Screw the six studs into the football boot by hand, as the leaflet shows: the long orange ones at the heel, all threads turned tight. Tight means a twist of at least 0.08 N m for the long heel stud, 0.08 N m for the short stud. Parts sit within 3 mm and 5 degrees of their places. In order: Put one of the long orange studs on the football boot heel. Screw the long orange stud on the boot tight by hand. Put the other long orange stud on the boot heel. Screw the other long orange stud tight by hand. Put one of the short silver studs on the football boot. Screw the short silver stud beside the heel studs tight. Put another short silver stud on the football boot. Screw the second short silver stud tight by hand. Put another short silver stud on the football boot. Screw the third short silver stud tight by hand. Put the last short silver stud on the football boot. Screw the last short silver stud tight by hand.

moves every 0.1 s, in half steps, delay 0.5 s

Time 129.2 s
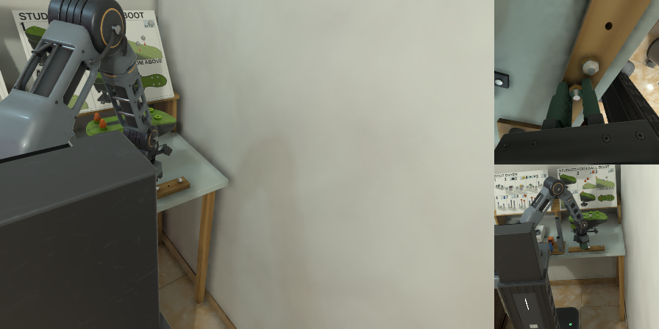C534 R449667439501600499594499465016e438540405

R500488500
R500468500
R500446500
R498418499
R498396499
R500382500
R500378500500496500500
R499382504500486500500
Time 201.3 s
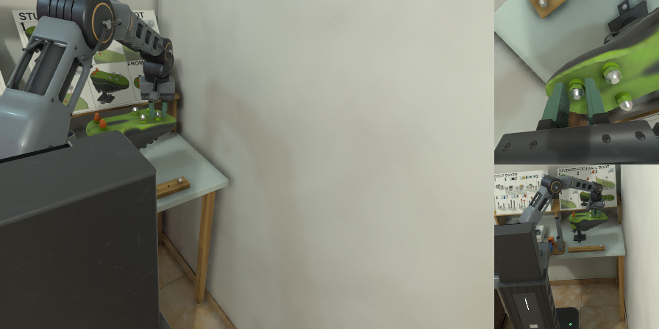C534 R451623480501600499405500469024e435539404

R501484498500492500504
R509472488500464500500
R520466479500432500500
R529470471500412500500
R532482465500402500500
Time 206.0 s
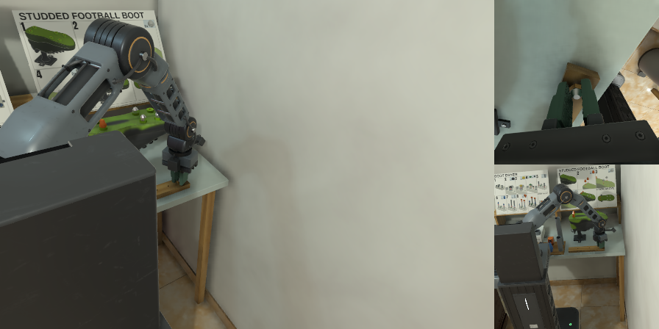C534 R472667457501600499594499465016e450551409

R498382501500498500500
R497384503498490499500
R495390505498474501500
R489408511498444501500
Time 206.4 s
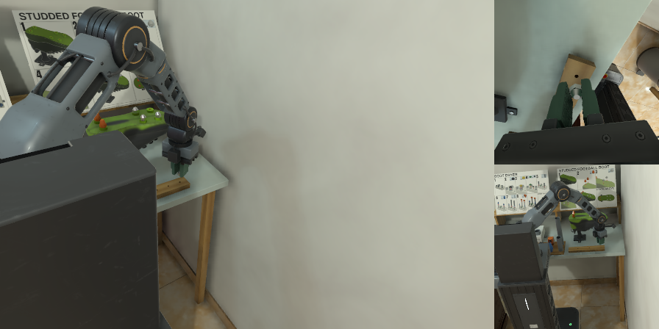C534 R472654458501600499594499465016e447541403

R482428520499418502500
R476450529500402500500
R470464533500398500500
R467476537498398499500
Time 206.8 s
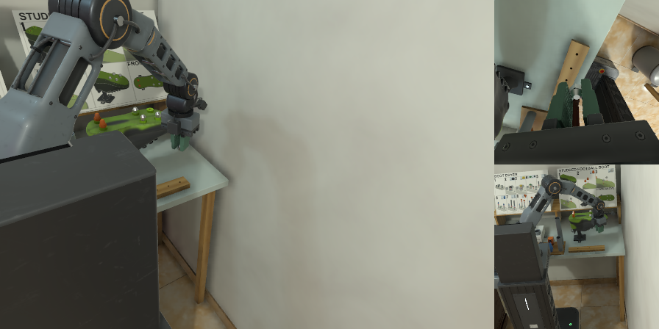C534 R471630458501600499595499470016e442531393

R467484539498398501500
R467492539499398502500
R467498539499398502500
R465500538500398500500
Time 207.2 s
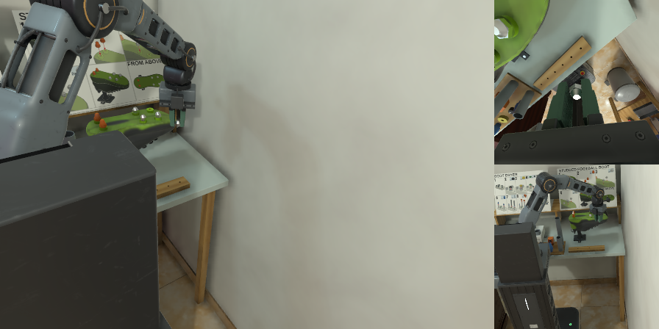C534 R468617462501600499598500520016e440529391

R467500539500398500500
R465500538500398500500
R464500540499398502500
R461500543499398502500
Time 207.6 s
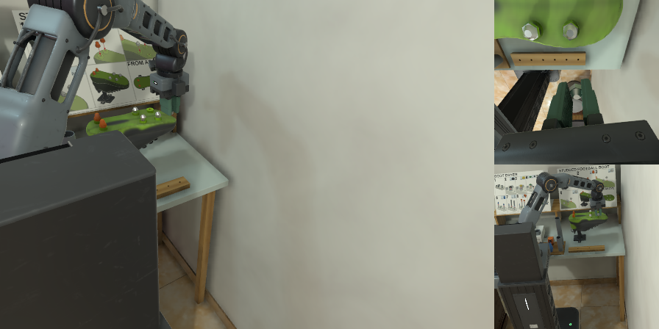C534 R461613470500600498551501586016e437532396

R463502544499400502500
R461508543500406500500
R464514540502414501500
R474518528502436501500
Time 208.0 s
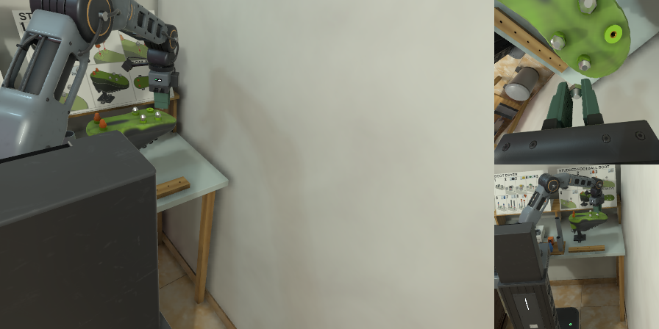C534 R454613477501600498490502599016e435535400

R488518515499462502500
R495512505500482500500
hold
R500500500
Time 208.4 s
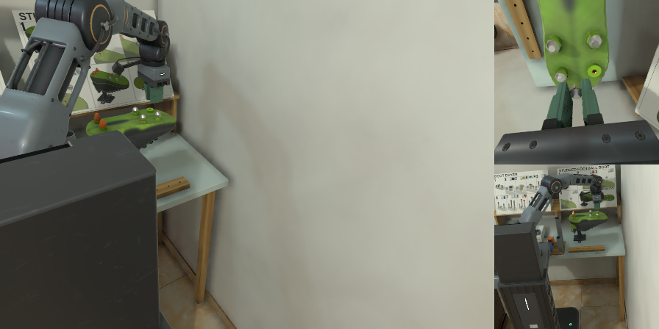C534 R445614487501600498422502562016e432542408

hold
hold
R500506500
R501510498
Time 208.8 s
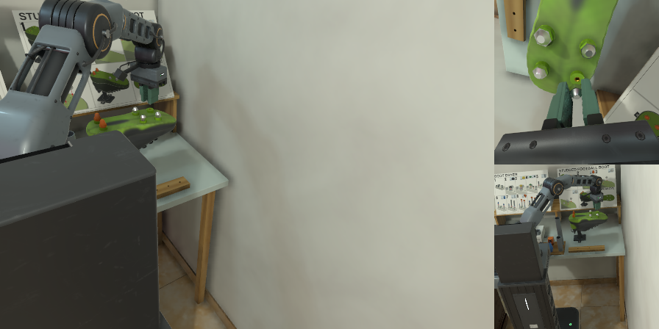C534 R443617490501600499409501541016e431544410

R500514500
R500516500
R500516500
R500514500
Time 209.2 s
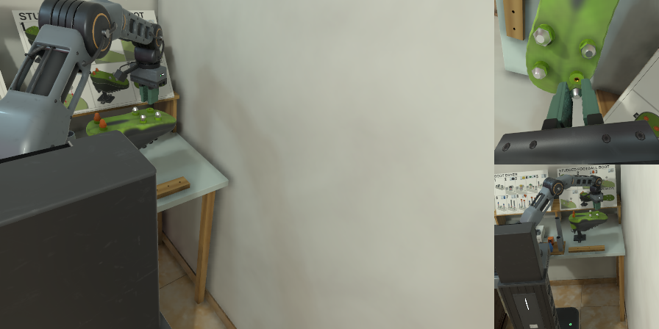C534 R443617490501600499409501541016e431545410

R500510500
R500508500500504500500
R501504498500518500500
R501506498500534500500
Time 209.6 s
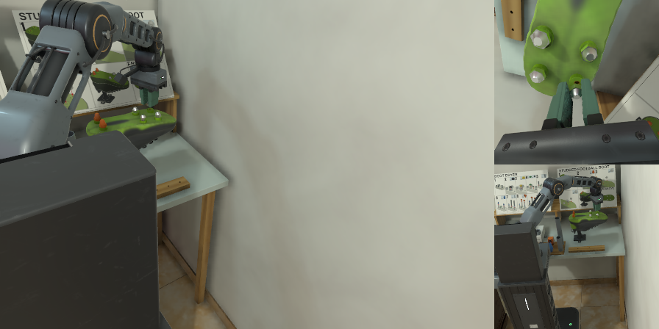C534 R443620490501600499409502541016e431545411

R500506500500548500500
R500506500500554500500
R500506500500538500500
hold
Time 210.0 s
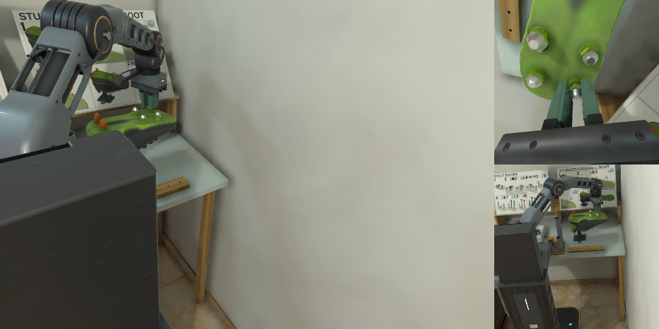C534 R443622490501600499410501543016e431546411

hold
hold
R500506500500546500500
R500506500500590500500
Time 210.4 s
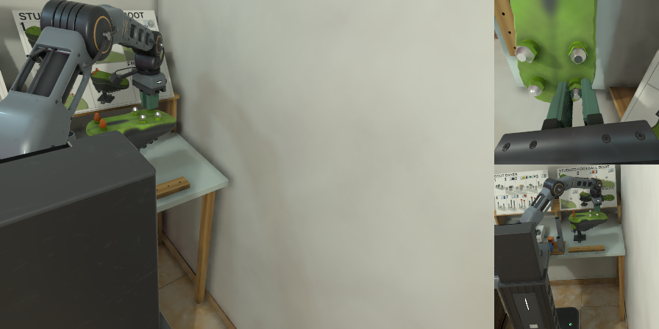C534 R443622490501600499426501567016e431546411

R500506500500610500500
R500506500500610500500
R500506500500610500500
R500506500500612500500
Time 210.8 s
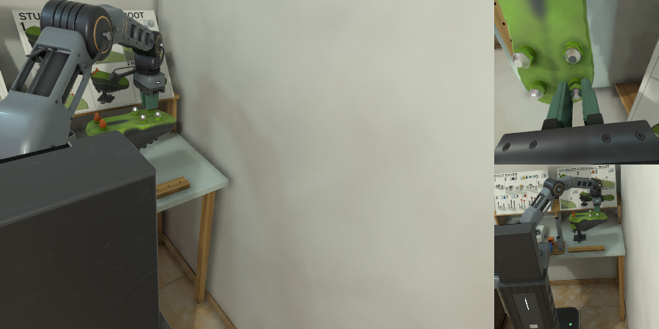C534 R443622490501600499432501573016e431546411

R500506500500612500500
R500506500500612500500
R500506500500610500500
R500506500500610500500
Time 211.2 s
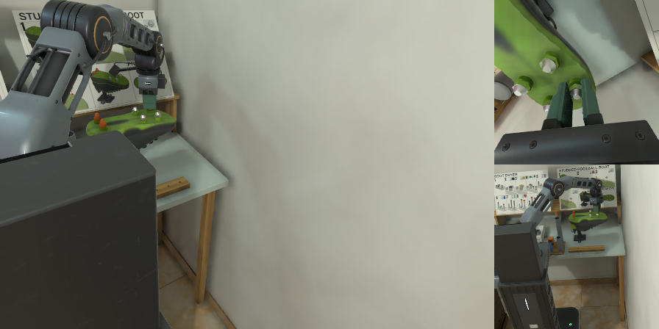C534 R443622490501600499502501600016e431546411

R500506500500612500500
R500506500500612500500
R500506500501612498500
R502506501501612498500
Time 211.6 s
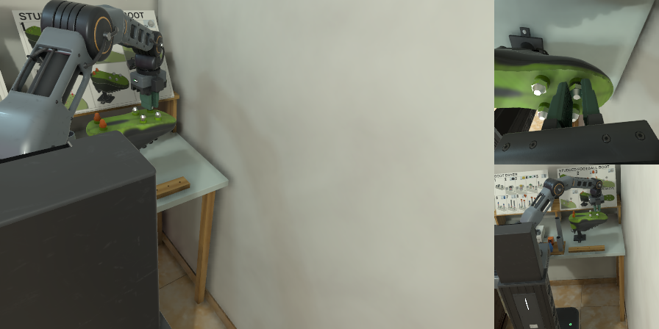C534 R443622490501600499573500569016e431546411

R502506501502612501500
R502506501502612501500
R502506501500610500500
R500506500500610500500
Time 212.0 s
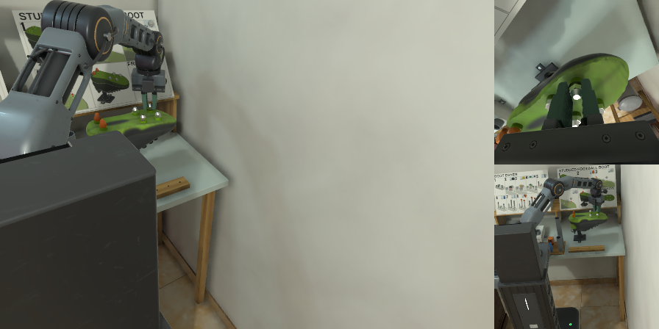C534 R443622490501600499600500506016e431546411

R500506500501612498500
R500506500501612498500
R501506498500612500500
R501506498500612500500
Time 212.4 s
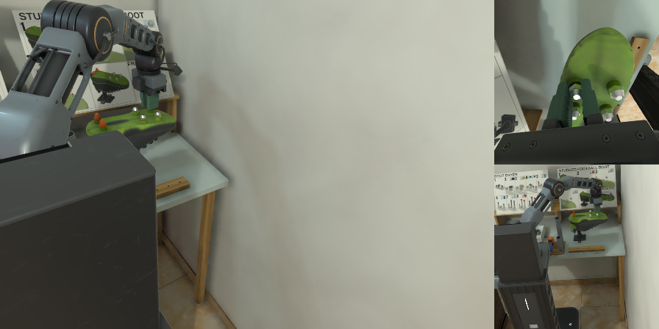C534 R443622490501600499568499426016e431546411

R501506498500612500500
R501506498500610500500
R501506498500610500500
R501506498500608500510
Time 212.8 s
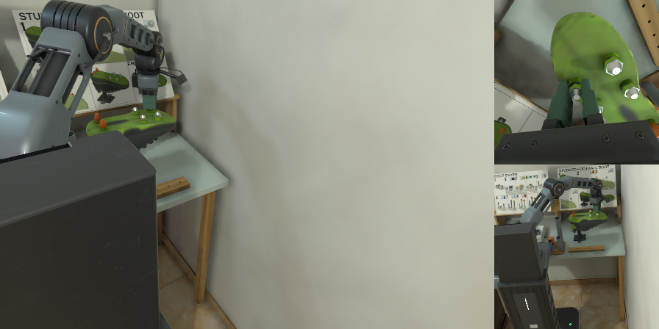C534 R443622490501600499505499400016e431546411

R501506498500594500508
R501506498500572500500
R500504500501540498500
hold
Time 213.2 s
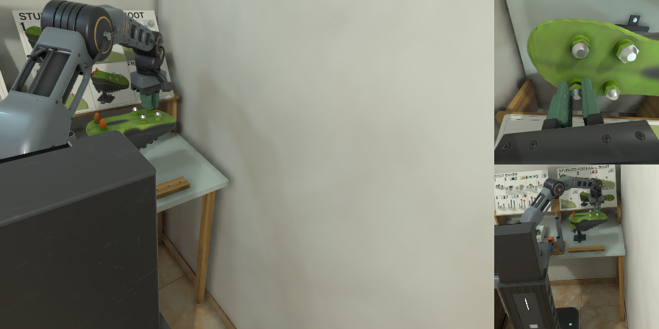C534 R443622490500600499426500433016e431546411

hold
R500498500500492500500
R502498501499452502500
R500500500498412501500
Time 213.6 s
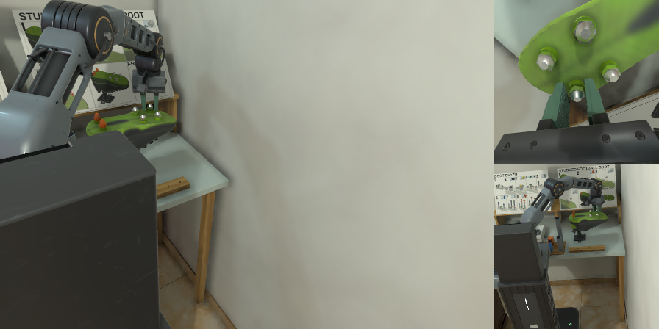C534 R443623490500600499401500487026e431546411

R500500500498390499500
R499500502500384500500
R500498500500384500500
R500500500499384502500
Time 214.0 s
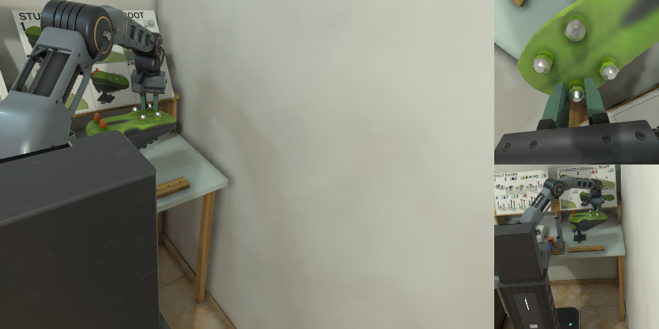C534 R443623490501600499401501484024e431546411

R500500500499384502500
R500500500500384500500
R500500500500384500500
R500500500498384499500
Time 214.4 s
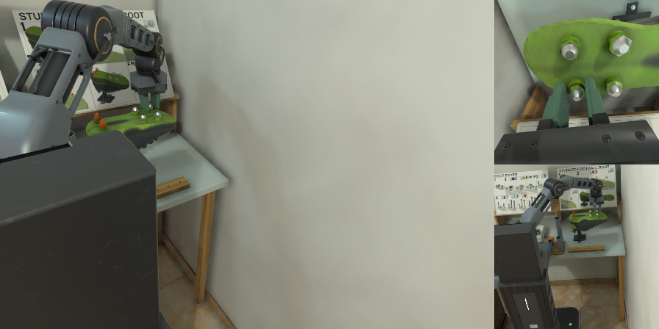C534 R443622490501600499442500419024e431546411

R500500500498386499500
R500500500500386500500
R500498500499384502500
R500498500498384501500
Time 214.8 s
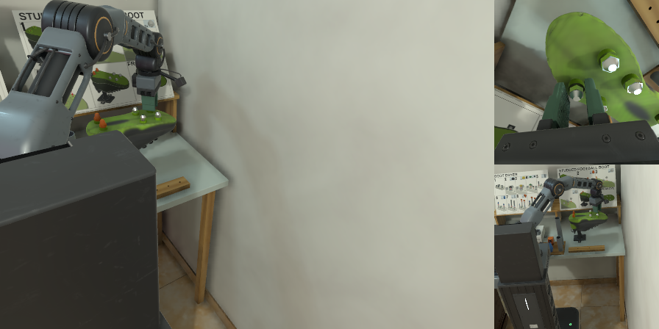C534 R443622490501600499521499402024e431546411

R500500500498384499500
R500502500500384500500
R500500500500384500500
R500500500500386500500
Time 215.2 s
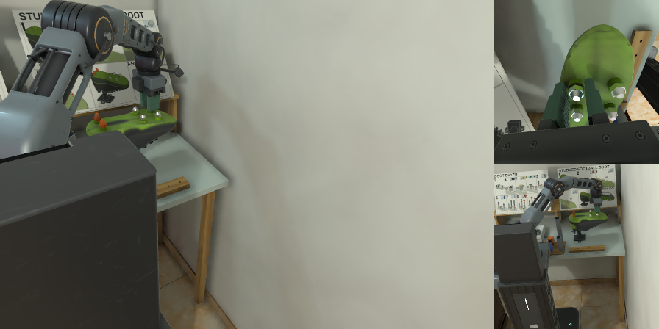C534 R443622490501600499586499449024e431546411

R500500500500386500500
R500500500498384499500
R500500500498384499500
R498500499499384502500
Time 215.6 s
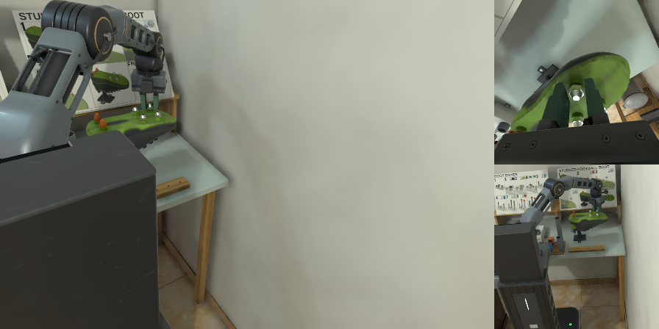C534 R443622490501600499595500530024e431546411

R500500500499384502500
R502498501500388500500
R500500500500406500500
R498500499500428500486
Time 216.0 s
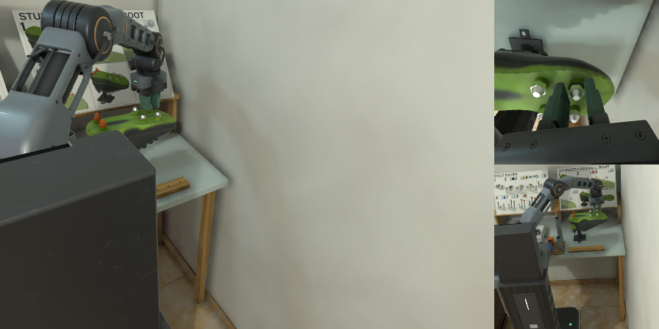C534 R443622490501600499542501591024e431546411

R500500500500460500500
R500500500500484500500
hold
hold
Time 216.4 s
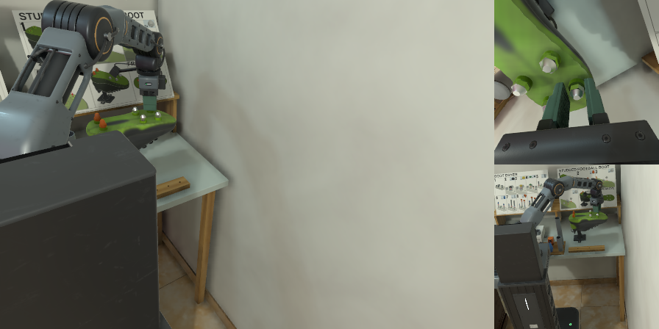C534 R443622491501600499464501593024e431546411

hold
hold
hold
hold
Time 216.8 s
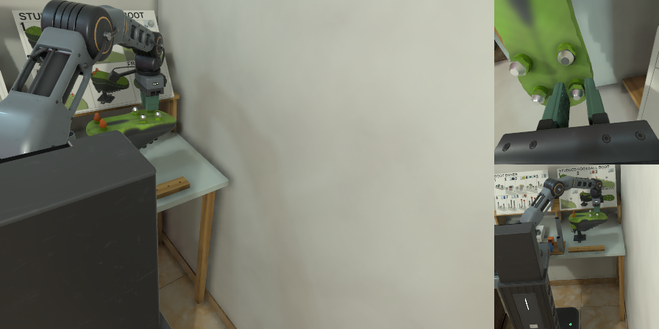C534 R443622490501600499441501581021e431546411

R500500500500546500500
R500500500500594500500
R500500500500616500500
R500500500500616500500
R500500500501614498500
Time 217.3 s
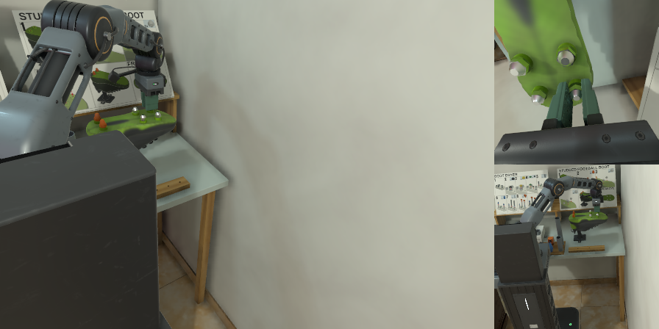C534 R443622490501600499441501581016e431546411

R500500500501616498500
R500500500500616500500
R500500500502616501500
R500500500502616501500
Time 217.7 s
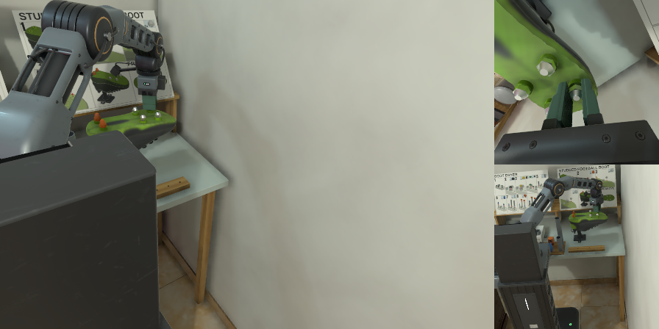C534 R443622490500600499511501599016e431546411

R500500500500616500500
R500500500500616500500
R500502500501616498500
R500502500501616498500
